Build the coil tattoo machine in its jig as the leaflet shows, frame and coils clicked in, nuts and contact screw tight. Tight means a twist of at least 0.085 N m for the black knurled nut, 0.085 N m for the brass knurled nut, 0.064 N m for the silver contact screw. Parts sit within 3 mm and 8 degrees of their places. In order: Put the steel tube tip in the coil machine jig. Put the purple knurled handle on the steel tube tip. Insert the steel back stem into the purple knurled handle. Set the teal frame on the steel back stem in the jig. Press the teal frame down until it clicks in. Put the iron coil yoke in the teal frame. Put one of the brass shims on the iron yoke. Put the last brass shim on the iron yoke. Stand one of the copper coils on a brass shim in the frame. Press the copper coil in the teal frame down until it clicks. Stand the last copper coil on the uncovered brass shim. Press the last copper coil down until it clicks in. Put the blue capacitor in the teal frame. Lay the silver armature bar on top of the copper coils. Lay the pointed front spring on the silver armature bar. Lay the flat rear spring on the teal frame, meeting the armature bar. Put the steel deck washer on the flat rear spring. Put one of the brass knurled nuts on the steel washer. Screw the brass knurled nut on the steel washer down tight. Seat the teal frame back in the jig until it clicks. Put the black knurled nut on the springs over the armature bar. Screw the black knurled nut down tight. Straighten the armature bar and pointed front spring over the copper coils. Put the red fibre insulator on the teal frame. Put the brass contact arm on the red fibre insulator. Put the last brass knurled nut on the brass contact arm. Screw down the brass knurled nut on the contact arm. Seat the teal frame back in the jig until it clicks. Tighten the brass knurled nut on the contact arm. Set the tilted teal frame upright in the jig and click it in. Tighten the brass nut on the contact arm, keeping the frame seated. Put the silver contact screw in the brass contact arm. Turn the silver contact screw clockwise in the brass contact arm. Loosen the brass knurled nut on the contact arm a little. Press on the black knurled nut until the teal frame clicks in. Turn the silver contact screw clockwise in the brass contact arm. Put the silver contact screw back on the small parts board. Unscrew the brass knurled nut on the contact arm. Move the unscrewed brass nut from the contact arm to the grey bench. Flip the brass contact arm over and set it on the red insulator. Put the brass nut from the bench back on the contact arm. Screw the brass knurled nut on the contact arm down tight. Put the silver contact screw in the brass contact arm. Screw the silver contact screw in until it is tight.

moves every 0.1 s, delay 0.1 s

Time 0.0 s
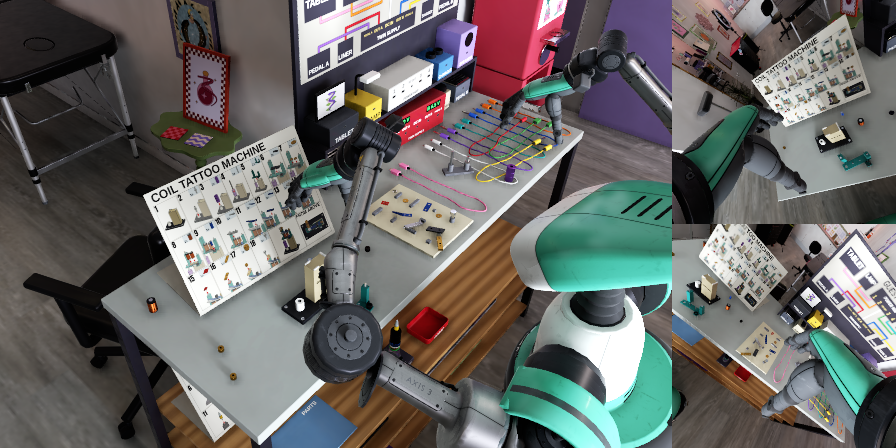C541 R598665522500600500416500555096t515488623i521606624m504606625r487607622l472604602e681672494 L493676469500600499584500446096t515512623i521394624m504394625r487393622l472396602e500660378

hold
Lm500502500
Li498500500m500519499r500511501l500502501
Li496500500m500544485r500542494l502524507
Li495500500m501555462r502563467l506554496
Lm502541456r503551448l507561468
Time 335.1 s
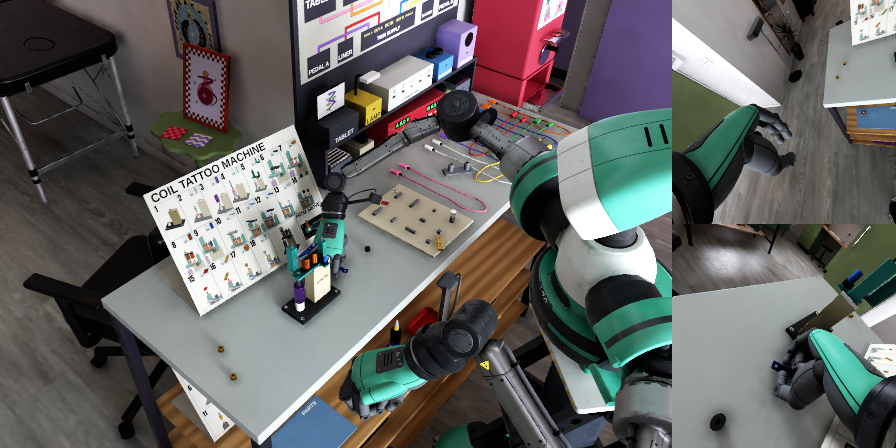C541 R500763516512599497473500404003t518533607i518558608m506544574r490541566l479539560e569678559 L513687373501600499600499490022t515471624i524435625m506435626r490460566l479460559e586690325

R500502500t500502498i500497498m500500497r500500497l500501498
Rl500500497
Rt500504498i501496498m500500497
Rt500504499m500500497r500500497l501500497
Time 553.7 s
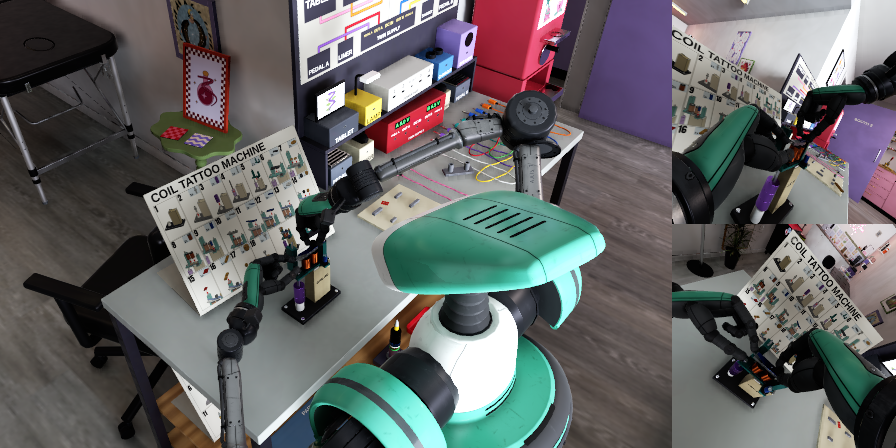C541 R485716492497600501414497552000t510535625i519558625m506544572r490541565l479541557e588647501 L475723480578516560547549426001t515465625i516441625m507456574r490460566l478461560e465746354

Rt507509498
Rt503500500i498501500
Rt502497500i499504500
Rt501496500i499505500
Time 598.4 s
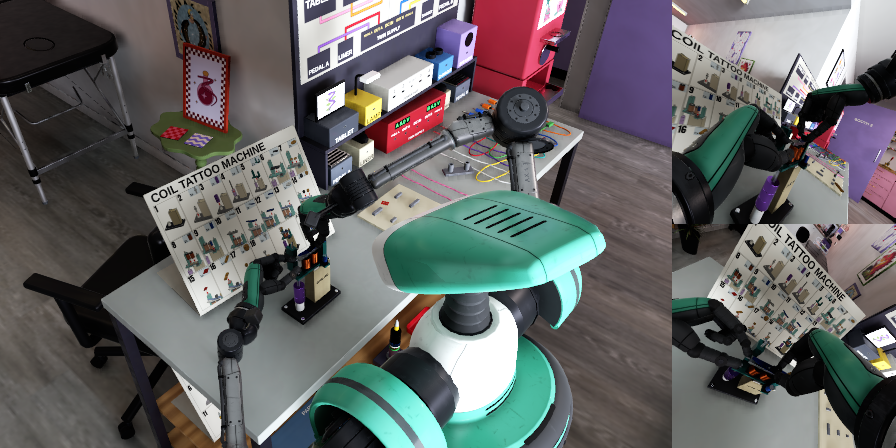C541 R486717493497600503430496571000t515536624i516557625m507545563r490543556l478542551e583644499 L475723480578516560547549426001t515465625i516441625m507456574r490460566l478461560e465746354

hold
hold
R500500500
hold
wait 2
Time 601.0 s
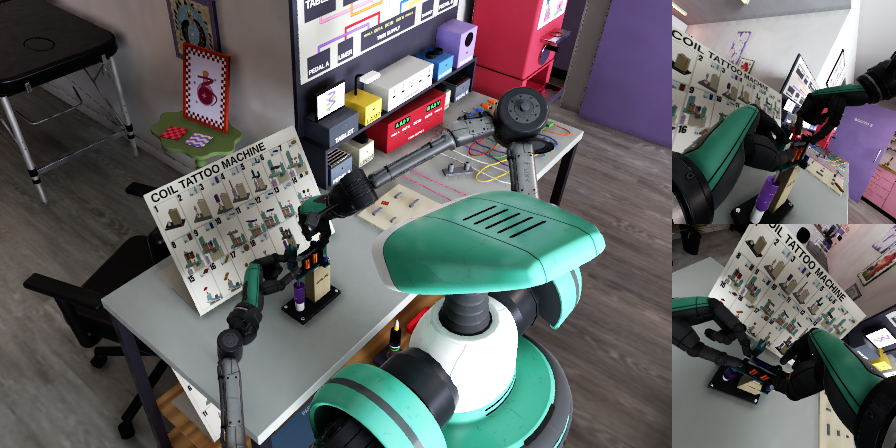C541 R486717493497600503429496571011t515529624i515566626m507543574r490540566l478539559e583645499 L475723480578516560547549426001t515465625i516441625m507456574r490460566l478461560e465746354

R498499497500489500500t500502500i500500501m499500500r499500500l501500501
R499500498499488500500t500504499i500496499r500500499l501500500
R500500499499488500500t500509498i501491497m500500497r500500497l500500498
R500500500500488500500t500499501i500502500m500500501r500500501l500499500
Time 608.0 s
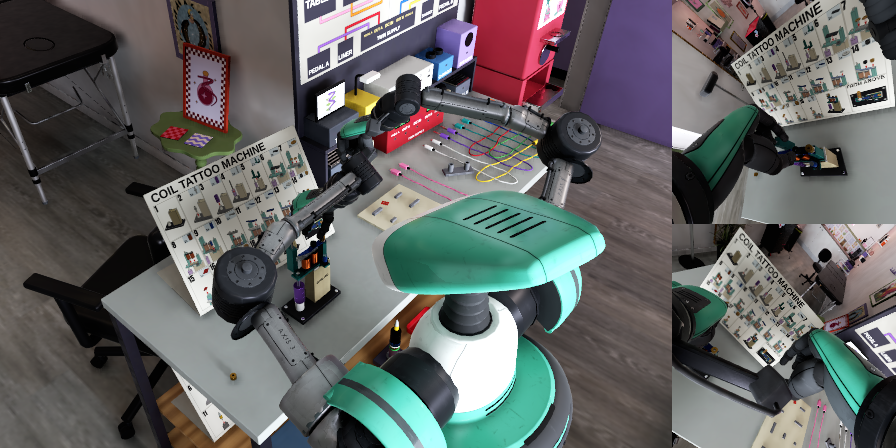C541 R507688520500600499415501553010t515529624i515565626m506543574r490540566l479539560e611659501 L484710492496600501593504464009t515470625i515436625m507456574r490460566l478461560e463666411

L501515500500500501500t501492498i501506499m500500498r500500498l501500499
L501518500t500497500i500501500m499500500r500499500l501500500
L500514500t500502500
L500508499t499504501m500500501r500500501
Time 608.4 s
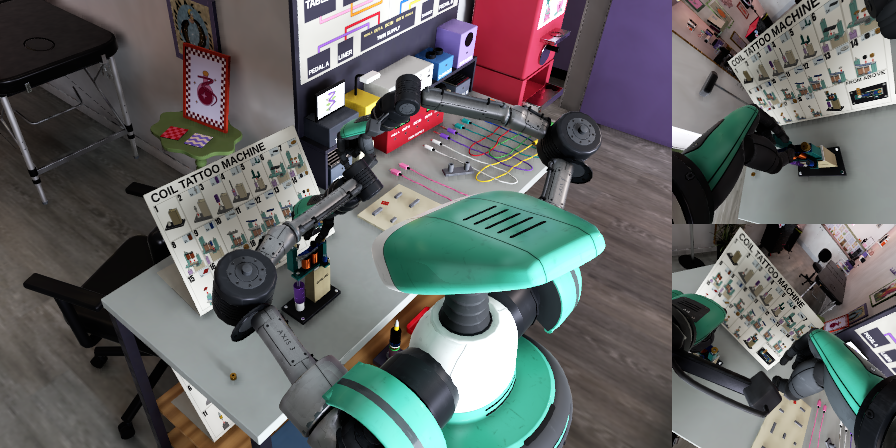C541 R507688520500600499415501553010t515529624i515565626m506543574r490540566l479539560e611659501 L484714492496600501593504464002t516465624i516440625m506456573r490460565l479461559e462668411

L500503499
hold
hold
Lt500494500i500504500
hold
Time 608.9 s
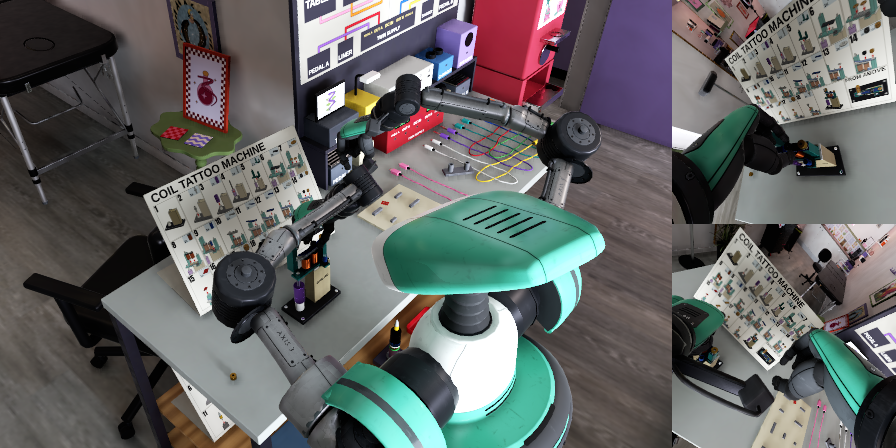C541 R507688520500600499415501553010t515529624i515565626m506543574r490540566l479539560e611659501 L484716492496600501593505464007t515469625i516438625m507456574r490460566l479461560e462669411

Lt500494500i500504500
Lt500497499i500502499
Lt500493498i501506498m500500498r500500498l500500499
Lt501491497i502509497m500500497r500500497l500500497
Lm500500497
Lt500490497m500500497r500500497l501500497
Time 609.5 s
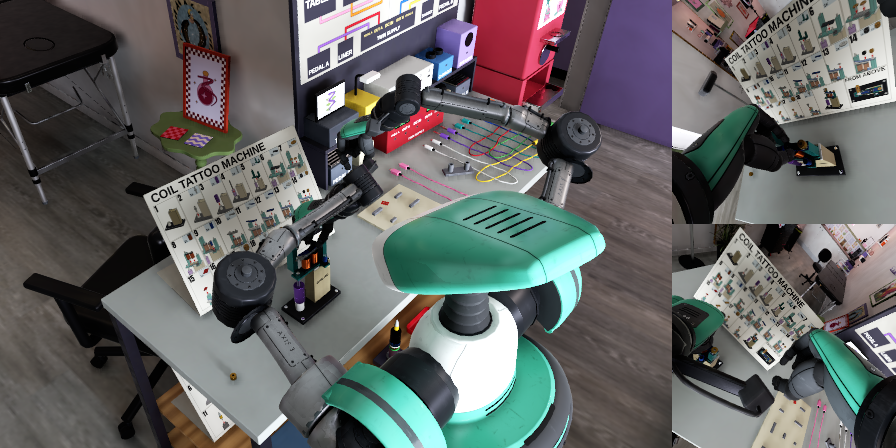C541 R507688520500600499415501553010t515529624i515565626m506543574r490540566l479539560e611659501 L484716492496600501593504464002t515465625i516441625m507456573r490460565l479461558e462669411

Lm500500497r500500497
Lt500492498i500507498m500500497r500500497l500500498
Lt501495499i500504499m500500497r500500497l500500498
Lm500500497r500499498l500499498
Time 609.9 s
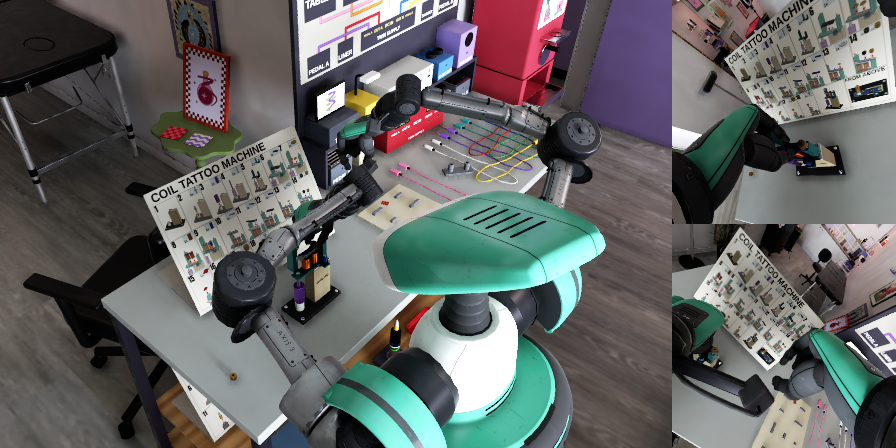C541 R507688520500600499415501553010t515529624i515565626m506543574r490540566l479539560e611659501 L484716492496600501593504464002t515465625i516441625m507456569r491460561l479461555e462669411

Lm500500499l500499499
Lt500493497i501506498r499499500l500499501
Lt501488496i502510497r499499500l500500501
Lt501485495i502514495m500500498r499499499l500499499
Lt501484495i502514495m500500497r500499498l500499498
Li502514495r500499498
Lm500499498r500499498l500500498
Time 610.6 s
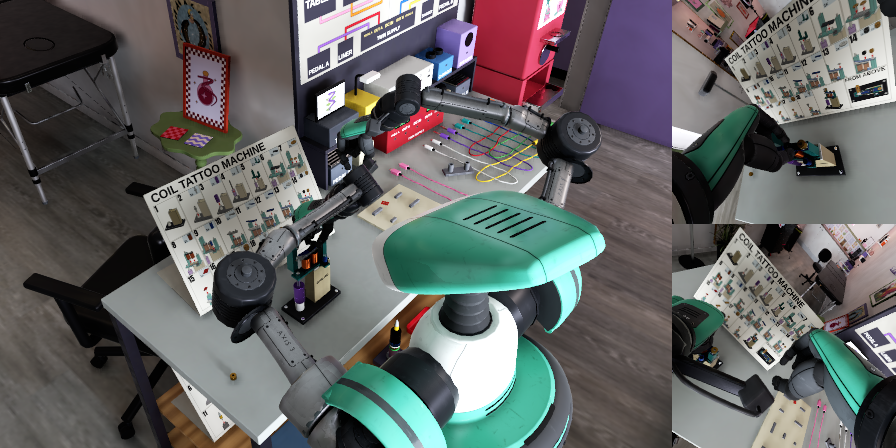C541 R507688520500600499415501553010t515529624i515565626m506543574r490540566l479539560e611659501 L484716492496600501593504464001t515465624i516441625m507456565r490459558l478459553e462669411

Lr500499498
Lt501484494i502515494
Lt501483494m500500499r500499499
Li503516494
L500499500500503500500t501482494
L500499500500509500500t501481493i503517493
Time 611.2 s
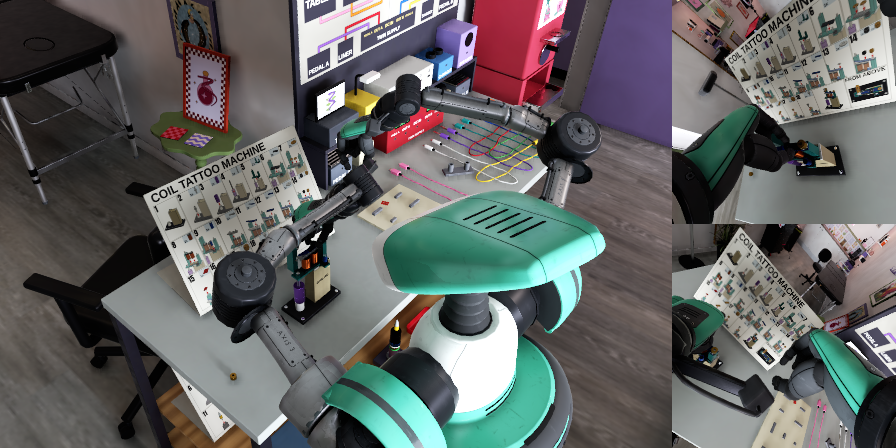C541 R507688520500600499415501553010t515529624i515565626m506543574r490540566l479539560e611659501 L484716492496600501593504464002t516465624i516441625m507455563r490457556l478459551e462669411

L500499500500514500500
L499499499500516500500t501484495i502515495
L499499499501512500500t502481493i503517494
L499499499501506500500t502478491i504520492e495498495
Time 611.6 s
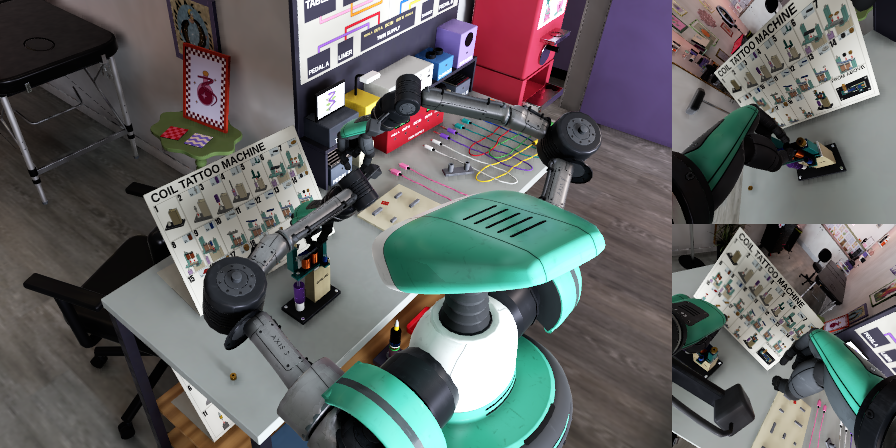C541 R507688520500600499415501553010t515529624i515565626m506543574r490540566l479539560e611659501 L485716492496600502585504448001t516465625i516442625m507455563r490457556l478459551e459669409

L499500499500502500500t501476490i504522490
Lt500478491i502520491
Lt501477490i500521490
L499500499500500500500t502474489i502523489
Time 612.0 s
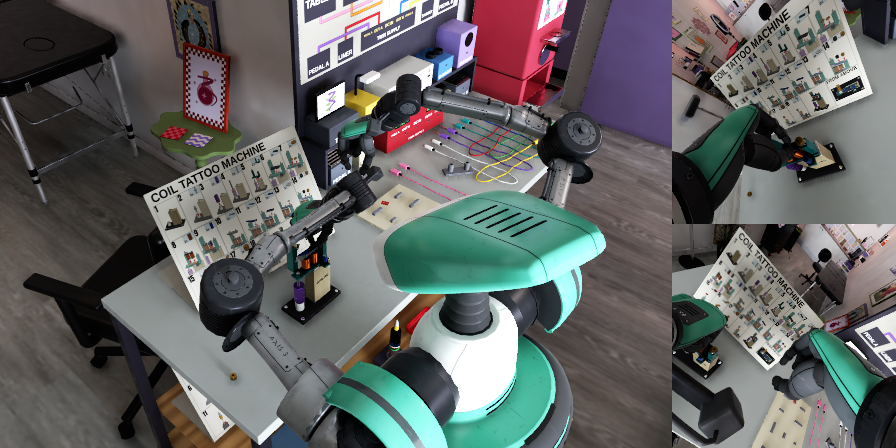C541 R508688520500600499415501553010t515529624i515565626m506543574r490540566l479539560e611659501 L485716492496600502583505445000t516463624i516443625m507455563r490457556l478459551e458669407

Lt502475489
L498499497
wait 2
Lt498487494i501514493m500501502r500501501l500500501
Lt496501499i499501499m500501507r500502504l501501504
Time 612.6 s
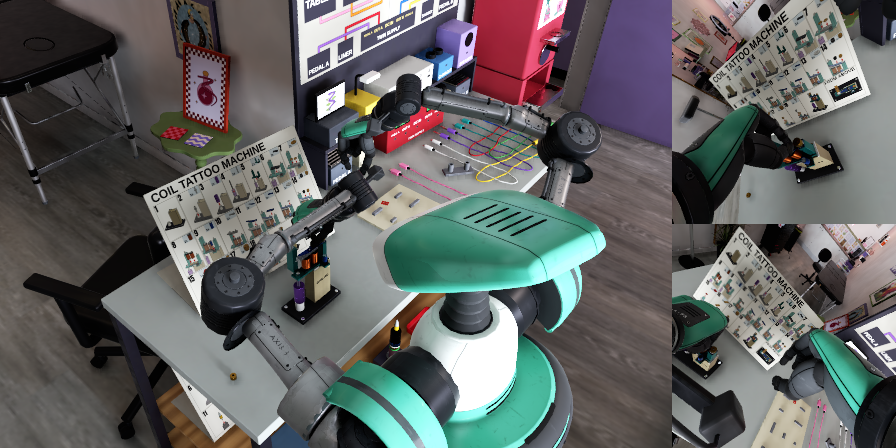C541 R507688520500600499415501553010t515529624i515565626m506543574r490540566l479539560e611659501 L486716493496600503583505444000t520456622i518448623m507455563r490457556l478459551e458669408

Lt495514502i497489502r500501506l501502507
Lt496516502i498486503r500502508
Lt495517502i497485503m499500502l500501504
Lt497510501m499500502
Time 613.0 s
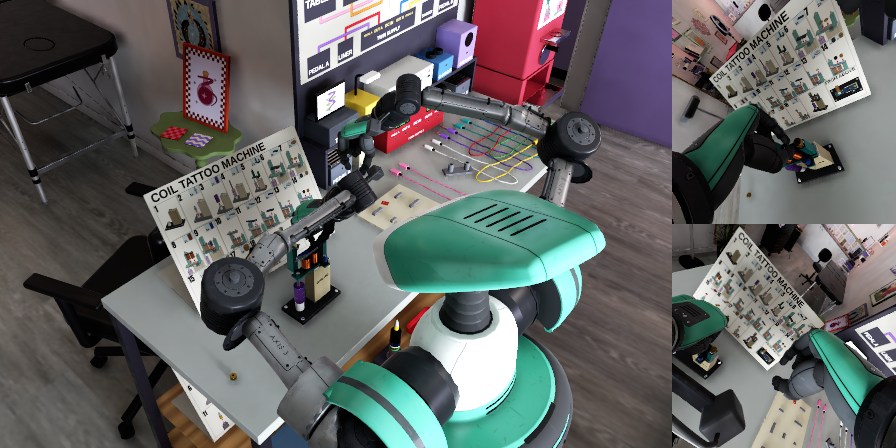C541 R507688520500600499415501553010t515529624i515565626m506543574r490540566l479539560e611659501 L485716492496600502583505445003t517466623i516440625m507456569r490459562l479461557e458669407

Lt499502501i500498500m500500502r500500502l500500501
Li500501500m500500502
Lt500497500m500500502
Lm500500502
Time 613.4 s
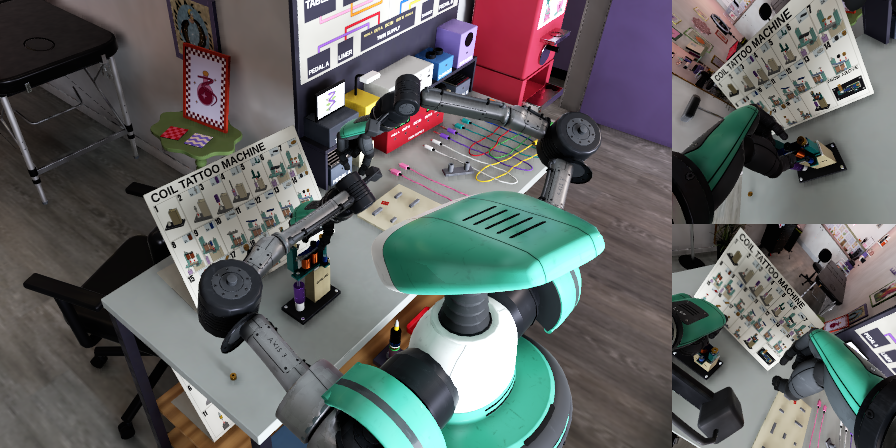C541 R507688520500600499415501553010t515529624i515565626m506543574r490540566l479539560e610659501 L485716492496600502583505445014t515473624i515433626m506456572r490460566l478461559e457669407

Lt500498500m500500502
hold
hold
hold
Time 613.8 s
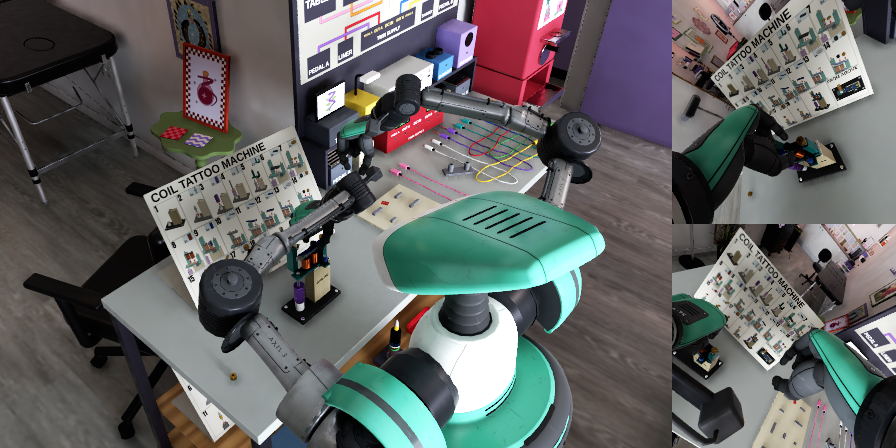C541 R507688520500600499415501553010t515529624i515565626m506543574r490540566l479539560e611659501 L485716492496600502583505445011t515471624i515434626m506456574r490460566l478461559e457669407

hold
L500500499500497500500t500499500i500502500
L499500498500495500500t501497499i501505499r500500499
L499500499499494500500t501491498i502511497m500500498r500500498l501500499
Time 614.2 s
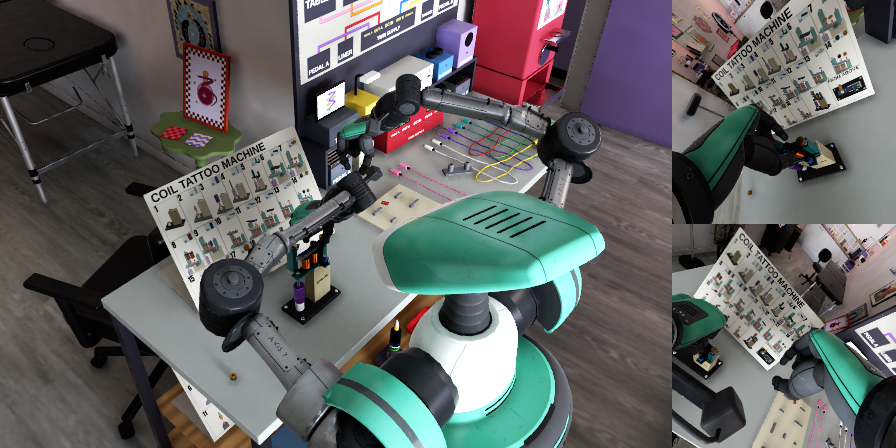C541 R507688520500600499415501553010t515529624i515565626m506543574r490540566l479539560e611659501 L485716492496600502585505447010t515470624i515435626m506456574r490460566l478461559e458669407

L499499500499494500500t500499500i500500499m500500501r499500500l501500501
L500499500500494500500i499496501m500500501r500500501
L500499499500495500500r500500501l500500501
Lt500497500i500502500m500500499
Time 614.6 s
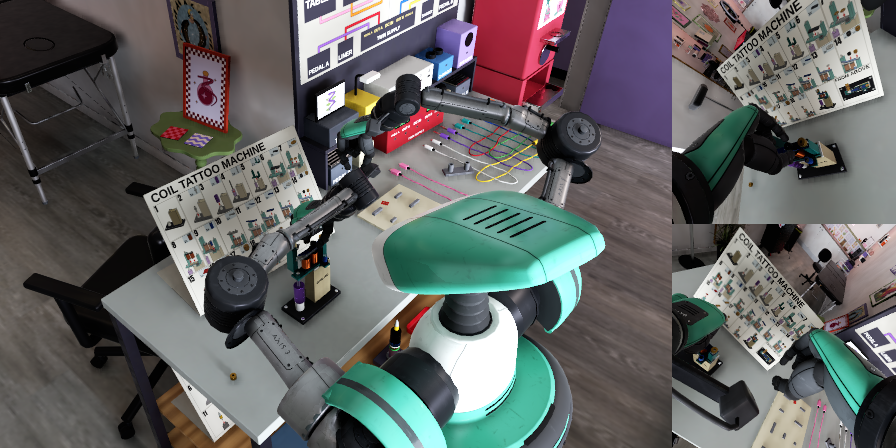C541 R507688520500600499415501553010t515529624i515565626m506543574r490540566l479539560e611659501 L484716491496600501589504454007t515468624i515436626m506456575r490460566l479461560e459669409

Lt500501500i500501500m500501500
Lt500501500
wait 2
L501500501m500499500
hold
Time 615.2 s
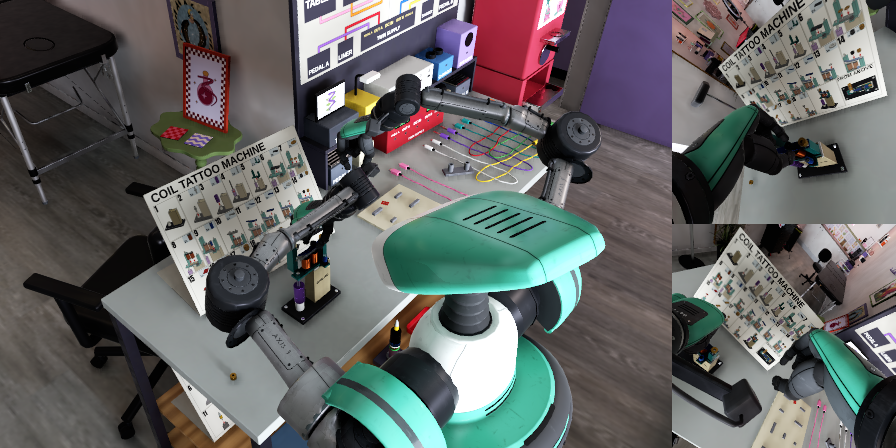C541 R507688520500600499415501553010t515529624i515565626m506543574r490540566l479539560e611659501 L484716491496600501589504455007t515469624i515437626m506457575r490460566l479461560e460669409

hold
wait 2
Lt500495500i500506500
hold
Li501507500
